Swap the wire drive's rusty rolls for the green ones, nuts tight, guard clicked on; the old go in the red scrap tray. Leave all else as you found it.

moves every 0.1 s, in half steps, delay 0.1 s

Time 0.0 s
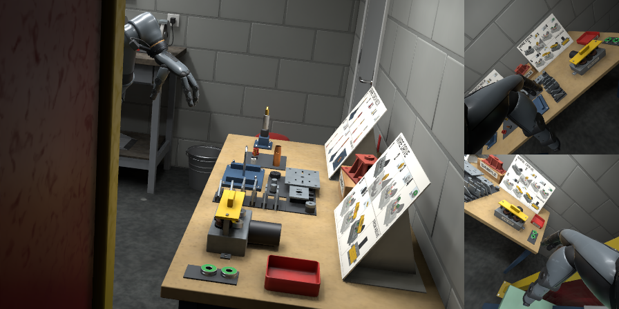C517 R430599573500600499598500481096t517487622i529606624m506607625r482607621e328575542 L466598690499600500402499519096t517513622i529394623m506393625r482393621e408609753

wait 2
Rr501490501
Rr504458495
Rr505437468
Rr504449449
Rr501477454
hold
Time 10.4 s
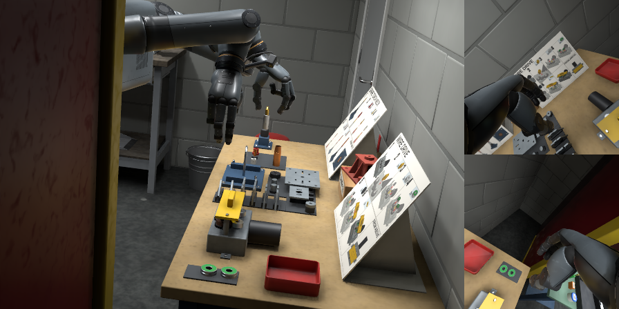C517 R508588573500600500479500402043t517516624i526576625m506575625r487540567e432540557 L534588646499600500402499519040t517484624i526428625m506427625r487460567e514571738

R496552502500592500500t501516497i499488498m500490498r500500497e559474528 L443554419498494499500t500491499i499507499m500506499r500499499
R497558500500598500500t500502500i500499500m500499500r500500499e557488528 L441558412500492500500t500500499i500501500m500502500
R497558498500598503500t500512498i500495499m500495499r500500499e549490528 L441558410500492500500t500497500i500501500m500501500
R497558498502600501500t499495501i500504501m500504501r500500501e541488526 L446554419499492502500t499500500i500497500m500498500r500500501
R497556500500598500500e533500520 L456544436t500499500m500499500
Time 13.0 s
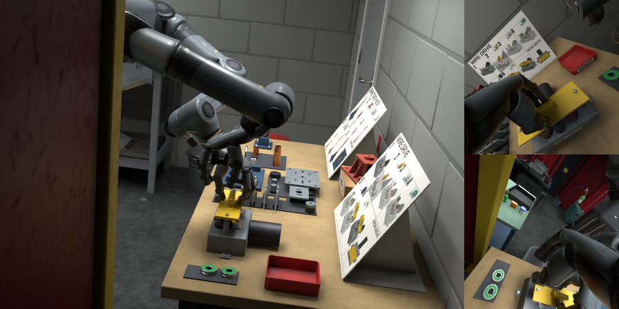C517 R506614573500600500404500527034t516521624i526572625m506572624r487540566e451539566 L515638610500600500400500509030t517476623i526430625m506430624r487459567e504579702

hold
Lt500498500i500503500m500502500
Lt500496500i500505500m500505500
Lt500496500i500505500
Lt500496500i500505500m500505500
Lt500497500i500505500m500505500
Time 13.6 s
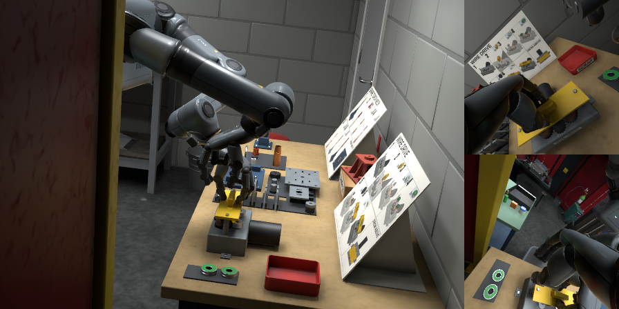C517 R506614573500600500404500527034t516521624i526572625m506572624r487540566e451539566 L515638610500600500400500509022t517473623i525435625m506434624r487459567e504579702

Lt500497500i500505500m500505500
Lt500497500i499505500m500505500
Lt500496500i499506500m500505500
Lt500496500i500500499m500499500
Lt500499500i500503499m500501499
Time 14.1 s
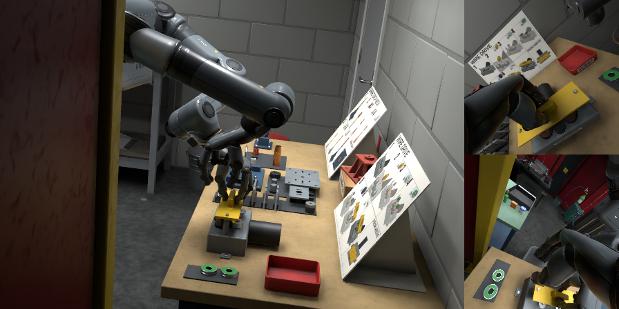C517 R506614573500600500404500527034t516521624i526572625m506572624r487540566e451539566 L516638610500600500400500509012t517469624i525441626m506441625r487459567e504579702

Lt501484495i499510496m500509496r500500498
Lt504469487i498519493m500517492r500500497
Lt506460478i498524489m500521488
Lr500500497
Lt506460478i498524489m500521489r500500497
Lr500500497
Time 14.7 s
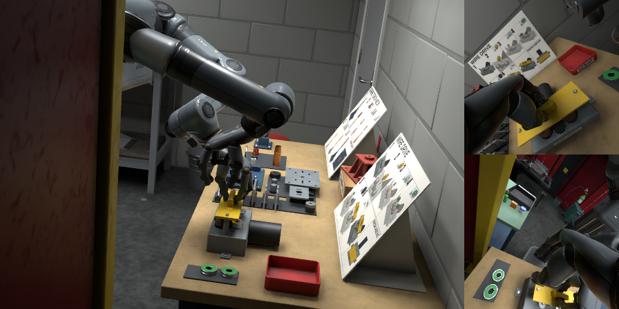C517 R506614573500600500404500527034t516521624i526572625m506572624r487540566e451539566 L516638610500600500400500509008t517466623i524442625m506442624r487459563e504579702

Lr500500497
hold
L499496502m500521488r500500497
L499490502
L499482502
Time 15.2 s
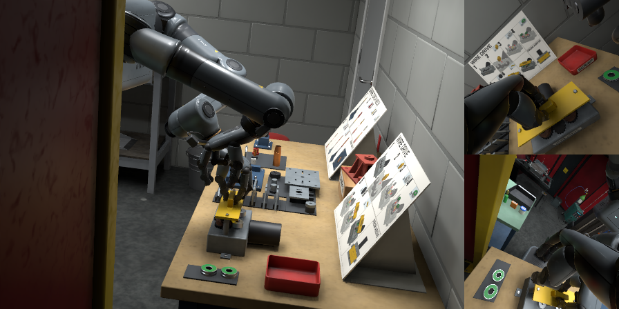C517 R506615573500600500404500527034t516521624i526572625m506572624r487540566e451539566 L516638610501600500400501509008t517466623i524442625m506442625r487459559e504579702

L499468502r500499498
L502438511
L509418527500502500500e526472525
L523436563502506501500t507461478r500498499e536478565
L534470597502508501500e538486602
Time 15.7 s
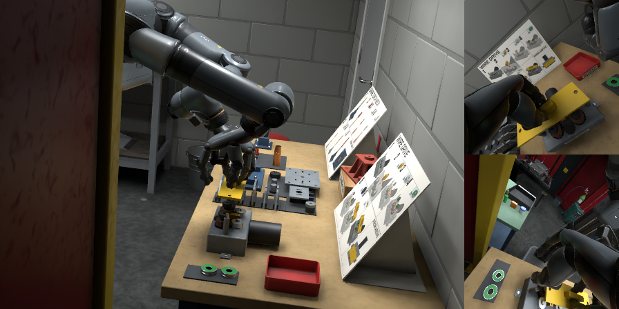C517 R506614573500600500404500527034t516521624i526572625m506572624r487540566e451539566 L517624614501600499401501511008t516466623i524442625m506442625r487458557e507576705

L541488614500510500500
R501500506500502500500 L540492619500510500500
R503510520502510501500 L537494616502510501500e507484629
R506526535502522504500 L537494613502510501500e497476629
R513540552504536505500 L540494613500510500500e486468627
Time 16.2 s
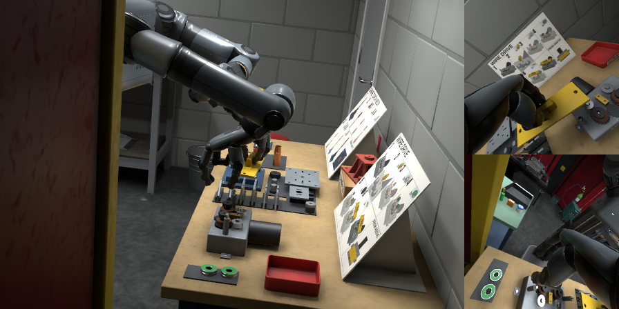C517 R507616576499600501405499532034t516521624i526572625m506572624r487540566e452540566 L527621644500600500402500520007t517466623i524442625m506442625r486457556e513573736

R516550565505546506500 L540496613500510500500
R517554573507552508500 L538494615502510501500
R517552573507550508500 L537494613502510501500
R513546562505544506500 L538494615501510498500e444440606
R509536547504534505500 L536494608501510498500e441436591
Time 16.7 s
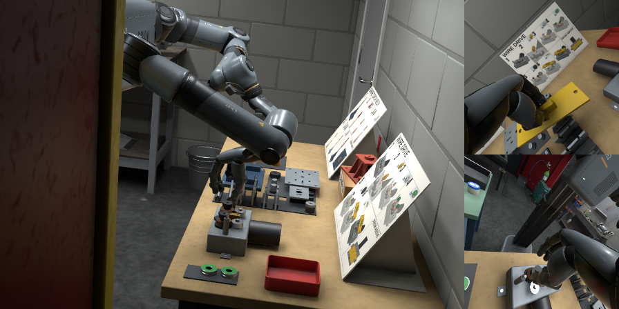C517 R511628592494600506424492565034t517521624i526572625m506572624r487540566e456551569 L536619672499600500404500528007t517466623i524442625m506442625r486457556e505563770

R506524532502522501500 L529494590502508501500e447440570
R503514520503514500500e497510498 L523496568502506501500
R503506510503508500500 L512498537500504500500
L504498511
hold
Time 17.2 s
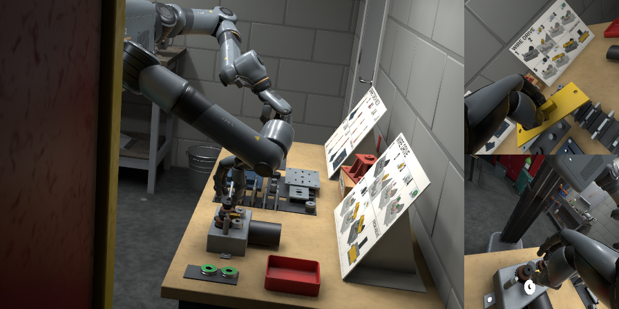C517 R512634601493599509439488578034t517521624i526572625m506572624r487540566e456555570 L543618693500600500406500535007t517466623i524442625m506442625r486457556e493549786

R500500500
hold
hold
R497520498
R495538494 L500498500
R493546492
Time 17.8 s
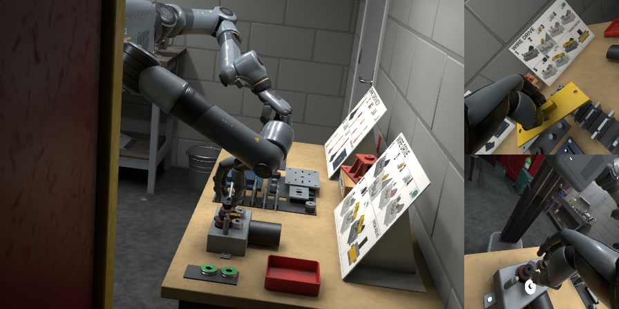C517 R512636601493599509439488578034t516521624i526572625m506572624r487540566e456556570 L543618693500600500406500535007t517466623i524442625m506442625r486457556e493549786

R496542495
R497532498 L500500500
R499518502498500499500
hold
hold
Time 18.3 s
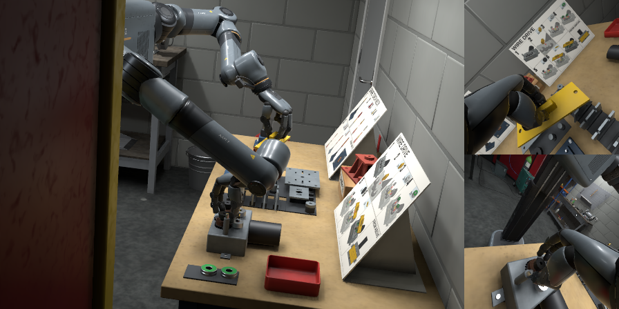C517 R511645599493599509439489578034t517521624i526572625m506572624r487540566e457561572 L543618693500600500406500535007t517466623i524442625m506442625r486457556e493549786

hold
Rt500503500i500497500m500498500
Rt500506500i499495500m500495500
R500500500i499494500
Rt500505500i499494500m500495500
Rt500504500i499494500m500495500
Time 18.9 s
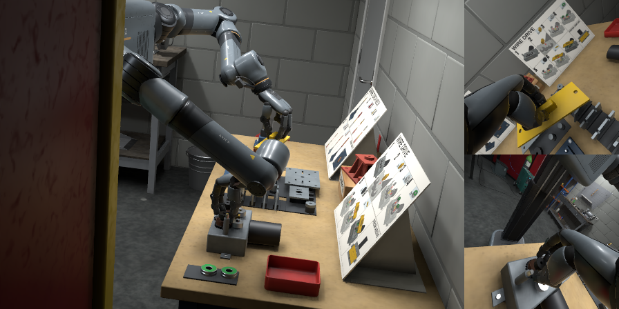C517 R511645600493599509439489579025t517526624i525568625m506568624r487540566e457561572 L543618693500600500406500535007t517466623i524442625m506442625r486457556e493549786

Ri500499500m500495500
Rt500504500m500501500
Rt502515496i499490497m500493497r500500499
Rt503527490i499482494m500487494r500500497
Rt504528488i498481493m500484493
Rt504528488i498480493m500484493r500500497
Rr500500497
Rr500500497
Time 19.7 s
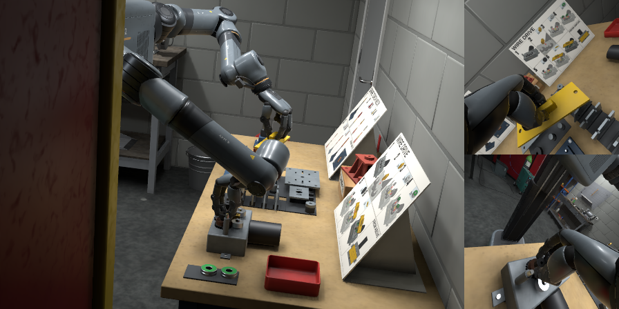C517 R511645600493599509439489578016t516532623i525564625m506565624r487540563e457561572 L543618693500600500406500535007t517466623i524442625m506442625r486457556e493549786

Rr500500497
hold
R500500500500496500500r500501497
R500500500500476500500 Lt508461479
R500500503500448500500
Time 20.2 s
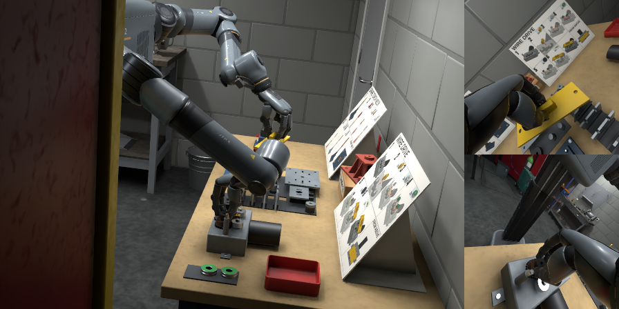C517 R511645600493599509438489578016t516532623i525564625m506564624r487540559e457561572 L543618693500600500406500535007t517466623i524442625m506442625r486457556e493549786

R500500503500420500500t504529488r500501499
R501500506500398500500
R501500506500388500500t505533485i498480493m500484493r500502499
R498500506500386500500t506537482i498478491m500482491
R498502506498386499500t506540479i498476490m500480490e532454534
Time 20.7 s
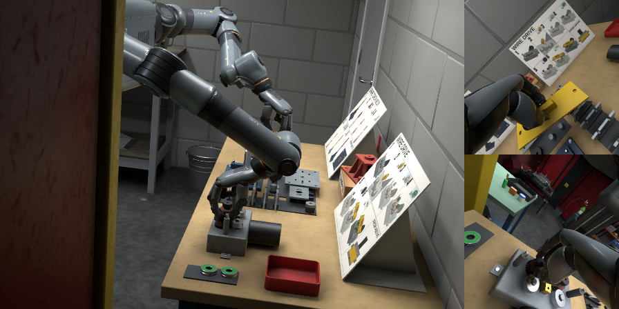C517 R512645600489599501401489504016t516531623i525563625m506563624r486543556e469559584 L543618693500600500406500535007t518466623i524442625m506443624r486457556e493549786

R496502505497386500500t506540479
R495502504497386500500
R495502504500386500500
R494502501500388500500
R494502501500388500500
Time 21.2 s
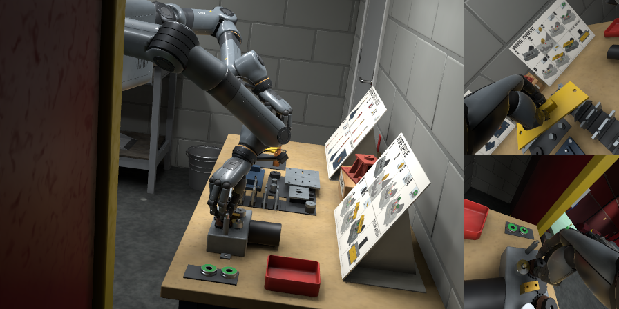C517 R512645601494599491439489421015t516532623i525563625m506563624r486543556e474545589 L543618693500600500406500535007t518466623i524442625m506443624r486457556e493549786

R493502500499386502500
R494502498499388502500e484438491
R495502496500388500500
R496502495500386500500
R498502493500388500500
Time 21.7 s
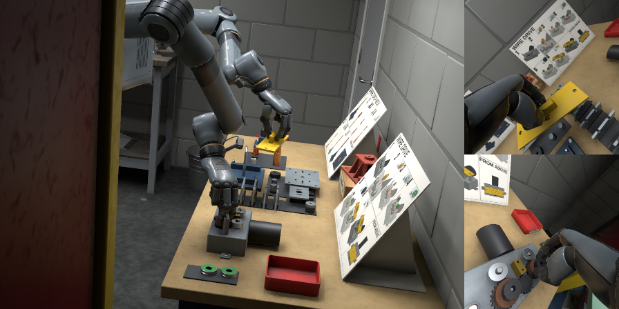C517 R511645601506599490547489412015t517531623i525563625m506563624r486543556e470529587 L543618693500600500406500535007t518466623i524442625m506443624r486457556e493549786

R499502494500390500500e438476440
R499502494500406500500e419500418
R498504496503422500500e400526406
R501504496503430500500e378554402
R500502493500418500500e383550423
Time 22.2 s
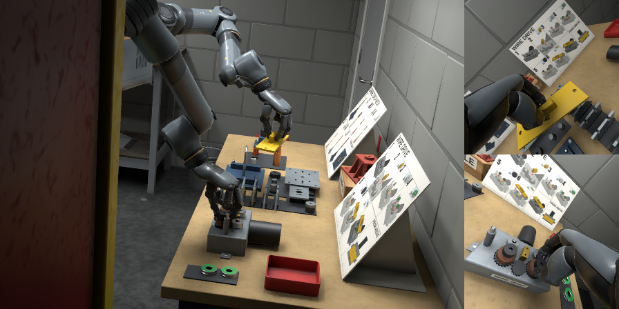C517 R510645601510599497596489474015t516531623i525563625m506563624r486543556e453525570 L543618693500600500406500535007t518466623i524442625m506443624r486457556e493549786

R502502491500400500500e429516464
R503504492501390498500
R505504494502390497500e559470535 Lt505461479i498525488
R506502495501402498500e581474549
R506502495501422498500e574488549
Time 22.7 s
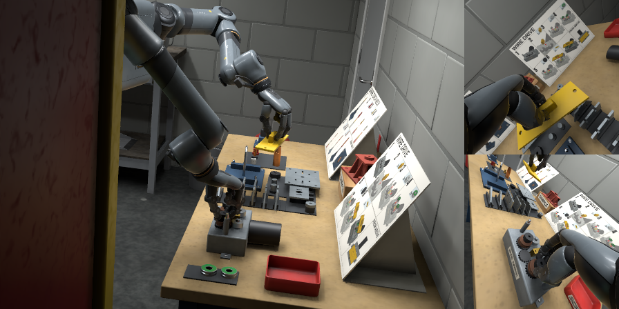C517 R510645600508599507574489567015t517531623i525563625m506563624r486543556e444527564 L543618693500600500406500535007t517466623i524442625m506443624r486457556e493549786

R505502496502452501500
hold
hold
hold
R504502498501500498500t505536483i498478491m500483492
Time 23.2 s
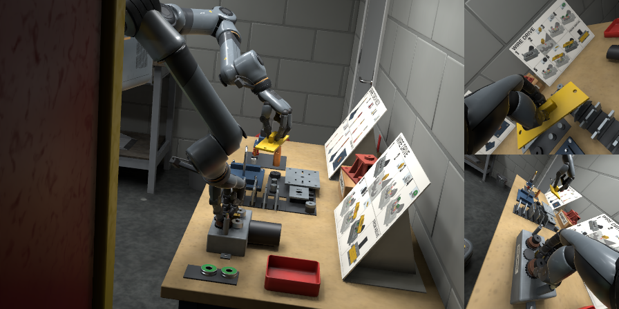C517 R510645600505599510551489585015t517531623i525563625m506563624r486543556e454525572 L543618693500600500406500535007t517466623i524442625m506443624r486457556e493549786

R506502499501498498500t502518494i499490497m500492497
R506502499500498500500t500499500i500501500m500500501
R506502499500498500500m500501500
R504502498500498500500t499499500i500501500m500502500
R503500500500502500500t499499500i500502500m500502500
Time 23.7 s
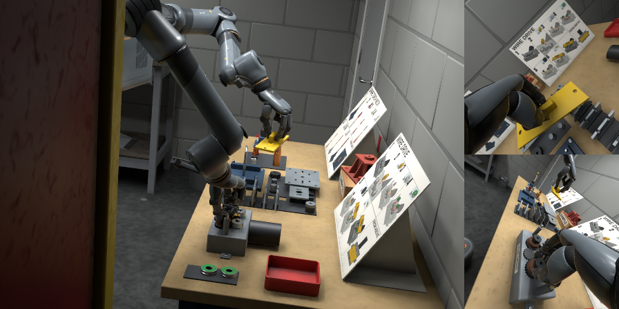C517 R510645600506599509549489586020t517528623i525565625m506564625r486543556e455525572 L543618693500600500406500535007t517466623i524442625m506443624r486457556e493549786

R500492500502528501500t499497500i500503500m500504500
R494484501503558500500t500493500i501507500m500507500r500498504
R493486502501574498500t500493500i500505500m500505500r500497506
R494492505500582500500t500496500i500502499r500498507
R494496505502582501500t500499500r500499506
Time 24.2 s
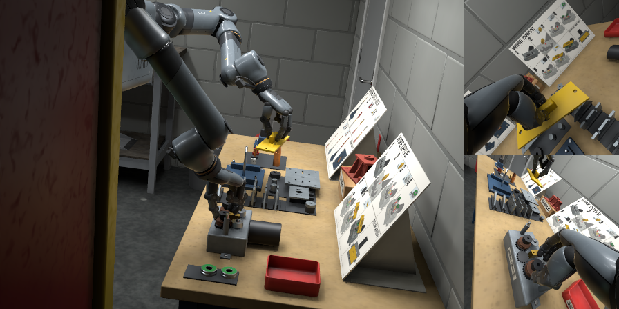C517 R510643600509599507576488564032t517522623i526572625m506571624r487541560e446523567 L543618693500600500406500535007t517466623i524442625m506443624r486457556e493549786

R494498501500576503500t500501500r500500504e410574449
R498498493499570502500r500500503e442562471
R501496498500576497500
R502498504500590497500e516556499
R504498505500604497500e557546514
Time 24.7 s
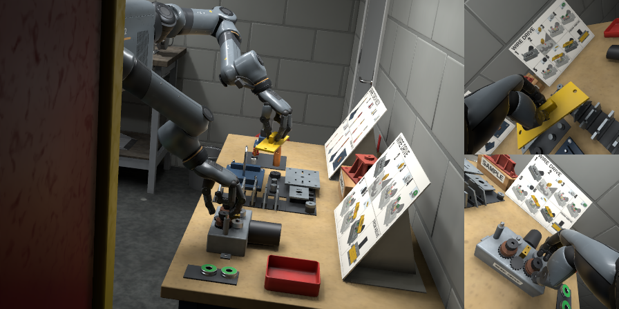C517 R509642600510599499599490490032t517522623i526571624m506571625r487540567e429539557 L543618693500600500406500535007t517466623i524442625m506443624r486457556e493549786

R505500506498612499500
R505500506498614499500
R505502506497614500500
R504502505499614502500
R498506499500614503500e570550556
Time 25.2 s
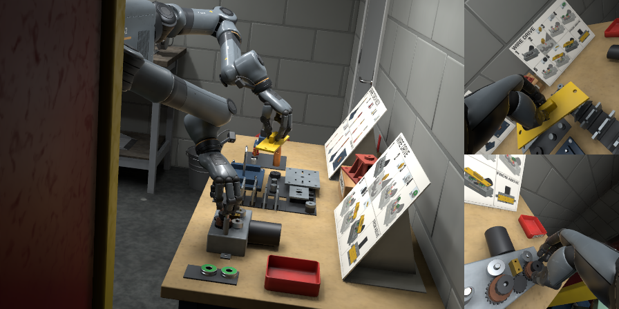C517 R511642601507599491552489415032t517522623i526571624m506570624r487540567e448553564 L543618693500600500406500535007t517466623i524442625m506443624r486457556e493549786

R503504500500612500500e573522563
R506502502499614502500e573498566
R508500503499612502500e562484560
R508498503500612500500e548480549
R507498500500614500500e532488537
